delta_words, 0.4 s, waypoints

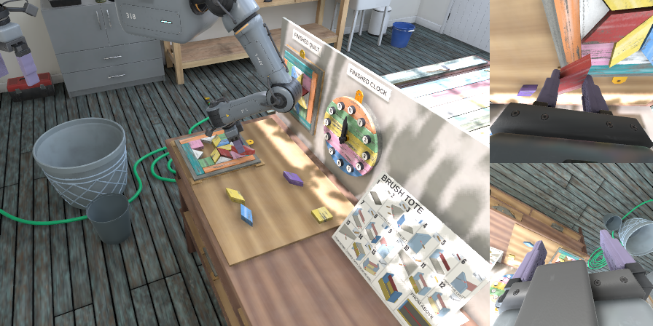R -547 399 822, 0 100 0, -91 0 41, 94. L -15 926 1248, 37 93 5, -13 0 99, 39. Base. Camera 1034, 0 63 78, 100 -1 0

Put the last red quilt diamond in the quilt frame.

R down 1 tipaway 0 L left 126 down 3 away 92 cw 28 close 11 B500500500
